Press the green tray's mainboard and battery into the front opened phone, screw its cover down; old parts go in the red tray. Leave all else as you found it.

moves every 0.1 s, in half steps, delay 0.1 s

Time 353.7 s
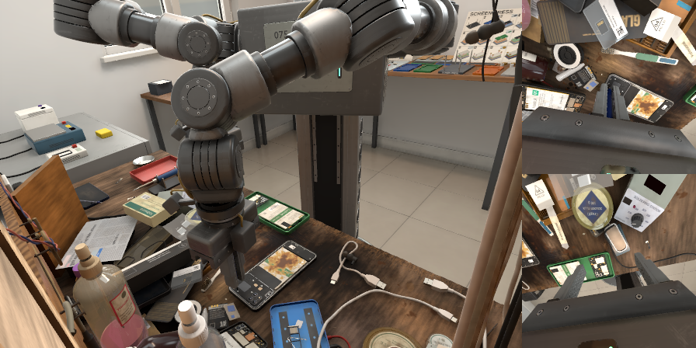C528 R471586409500600500432500573088e416493419 L479598343499600500537501593008e534510365

L501508499500372500500e500520497
L500508500500372500500e499506501
L500508500500372500500e499500501
L500506500500372500500e499504501
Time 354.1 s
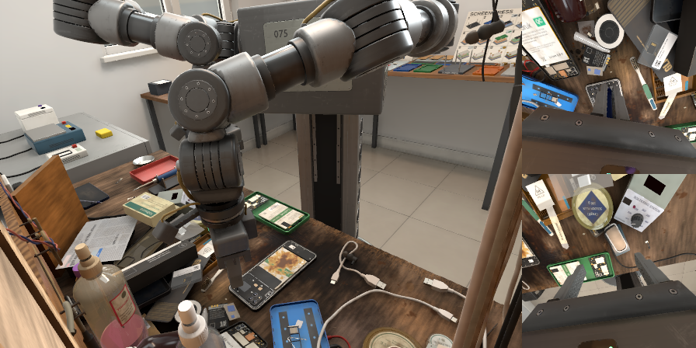C528 R471586409500600500432500573088e416493419 L479598343499600499461500592008e534511364

L500508500501372499500e497504500
L500508500501372499500e494502503
L500506500500374500500e497506500
L500508500500374500500e499504501
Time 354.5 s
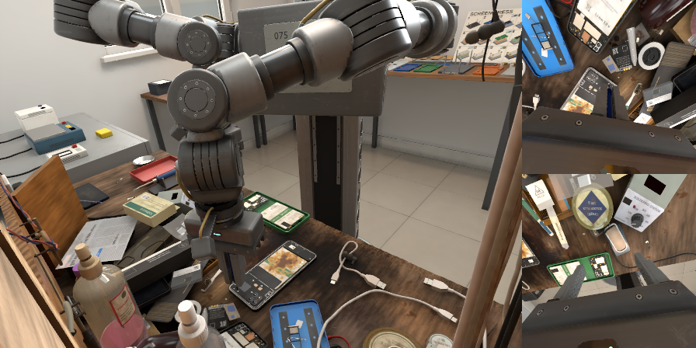C528 R471586409500600500432500573088e416493419 L479598343500600500404500527008e534511365

L501508499500372500500e499504501
L501506499501372499500e497506500
L501508499501372499500e496506502
L500508500501372499500e497504500
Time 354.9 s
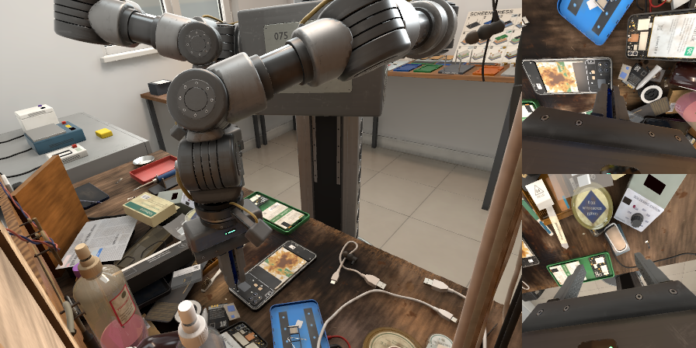C528 R471586409500600500432500573088e416492419 L479598343500600500425500434008e533512365

L501508501500372500500e501506499
L501508501500372500500e503506497
L503508500501370499500e500502500
L501508501501372499500e497500503
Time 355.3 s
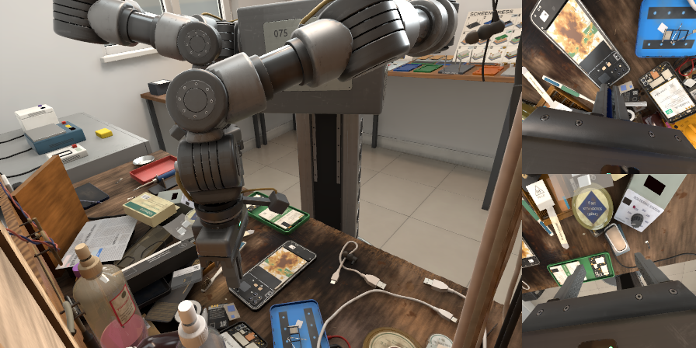C528 R471586409500600500432500573088e416492419 L479598343500600500494500400008e534512365

L501508501501372499500e500506500
L501508501500382500500e501510499
L501508501500422500500e501506499
L501508501501466499500e499506499
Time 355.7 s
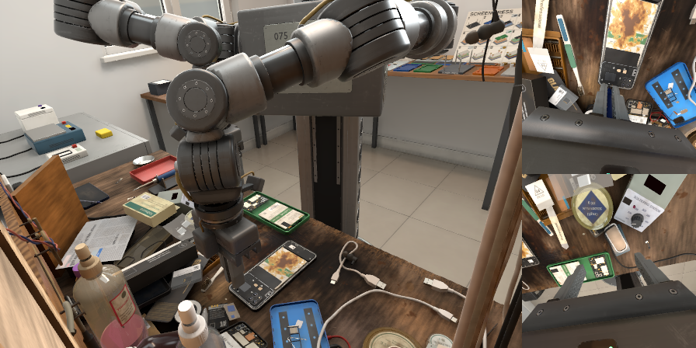C528 R471586409500600500432500573088e416493419 L479598343500600500577500436008e534512365

hold
hold
hold
L501502501
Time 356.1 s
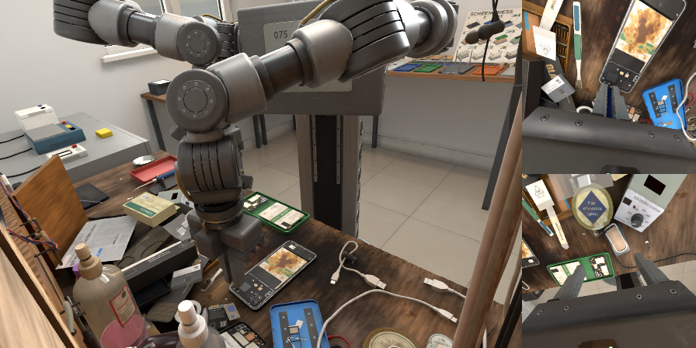C528 R471586409500600500432500573088e416493419 L479598343500600500581500442008e534512365

L501500501500506500500
L500498500500546500500
L500498500500588500500
L500500500500612500500
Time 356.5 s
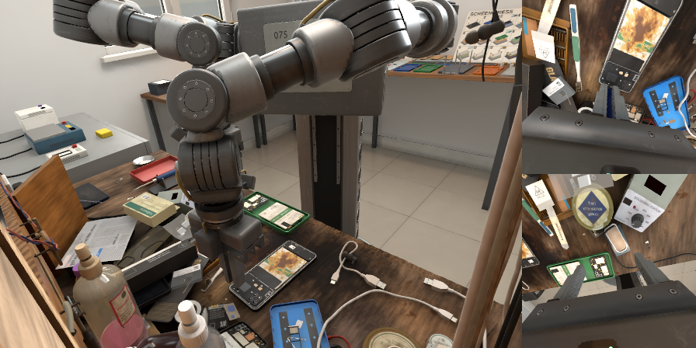C528 R471586409500600500432500573088e416493419 L479598343500600500573500432008e534511365

L500500500500616500500e495470509
L500500500500618500500
L501498501500618500500e500486503
L501500501500620500500e500500500
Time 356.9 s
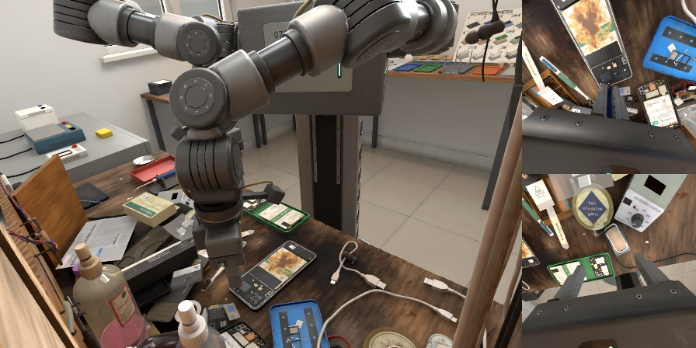C528 R471586409500600500432500573088e416493419 L479598343500600500501500400008e533506366

L500500500500618500500e501504499
L500500500500618500500e500500500
L500500500500618500500e500500500
L500498500500620500500e500500500
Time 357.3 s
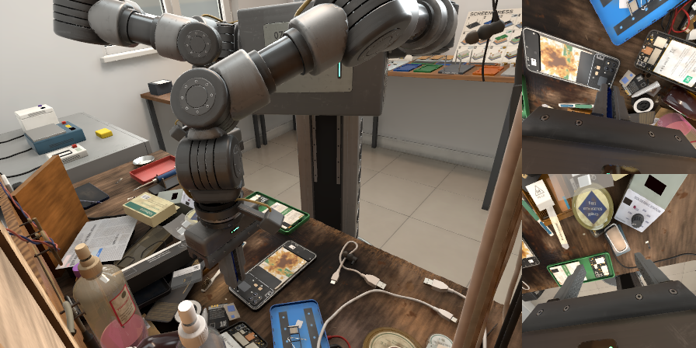C528 R471586409500600500432500573088e416493419 L479598343500600500426500433008e533506366

L500500500500618500500e500500500
L500500500500618500500e500500500
L500500500500620500500e500500500
L500500500499618501500e503502497
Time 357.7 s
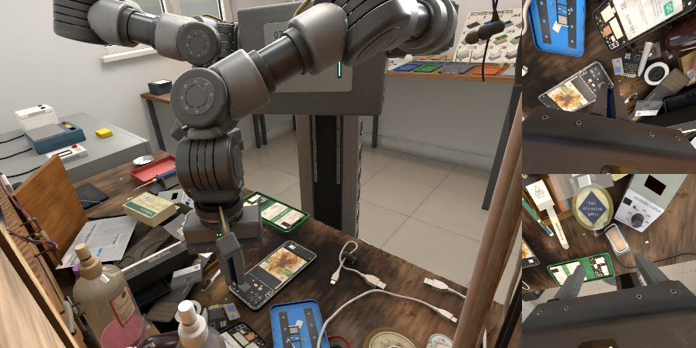C528 R471586409500600500432500573088e416493419 L479598343500600500401500511008e533506366

L500500500499618501500e507498495
L503500500500618500500
L501498499500620500500e499496501
L500498500500618500500e501500499
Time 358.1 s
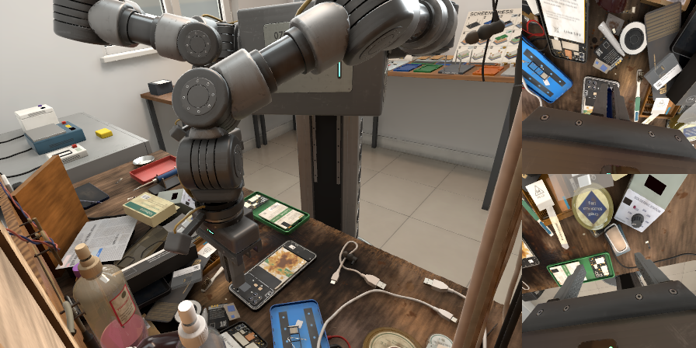C528 R471586409500600500432500573088e416493419 L479598343500600499451501587008e533504366

L500502500500618500500e504506496
L500500500500618500500e501502499
L501500501500618500500e501502499
L500498500500618500500e500500500
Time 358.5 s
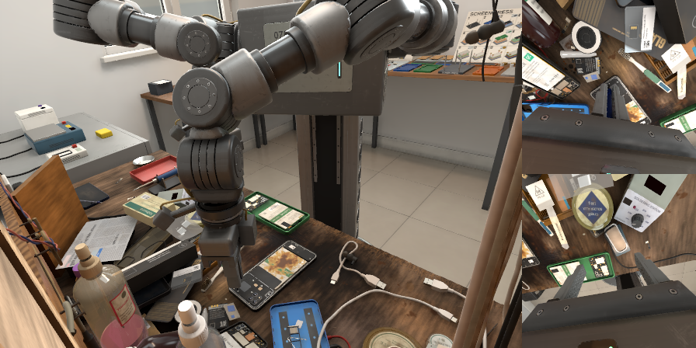C528 R471586409500600500432500573088e416493419 L479598343499600500522500597008e534505366

L500500500500612500500
L500502500500572500500
L501504501
hold
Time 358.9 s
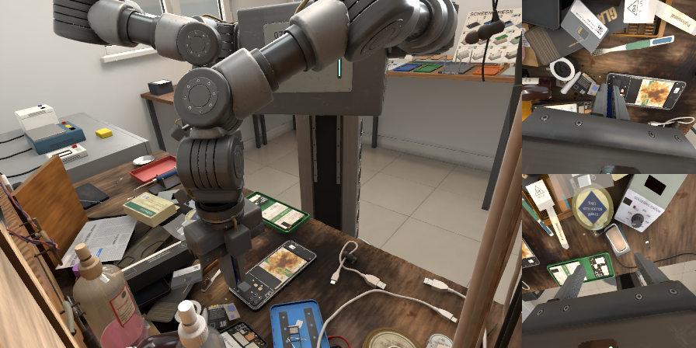C528 R471586409500600500432500573088e416493419 L479598343500600500581500558008e533504366

L500504500
hold
hold
L500504500500492500500
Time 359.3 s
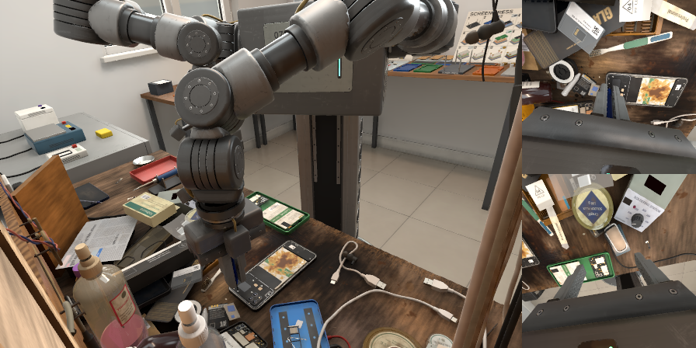C528 R471586409500600500432500573088e416493419 L479598343499600500582501557008e533504366

L500504500500484500500
L500504500500478500500
L500506500500470500500
L500506500500440500500
